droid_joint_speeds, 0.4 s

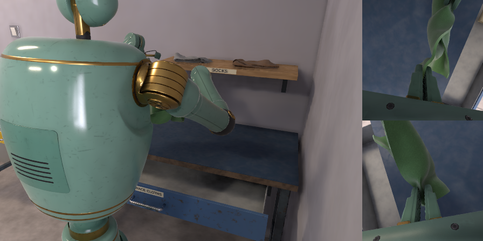R joints 58 21 -40 86 99 -104 -7, 563 -71 976, 14 54 -83, 99 -16 7, 9. L joints 72 15 -43 89 109 -141 22, 563 84 1069, 23 -18 -96, -97 -12 -21, 3. Torso joints 341. Base. Camera -543 -535 1390, 86 35 -36, 38 -92 2

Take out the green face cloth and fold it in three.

[-0.05, -0.16, 0.10, -0.40, 0.17, 0.07, -0.50, 0.93, 0.49, -0.02, -0.53, -0.21, 0.28, -0.04, 0.09, 0.96, 0.000, 0.000, 0.000, 0.000]
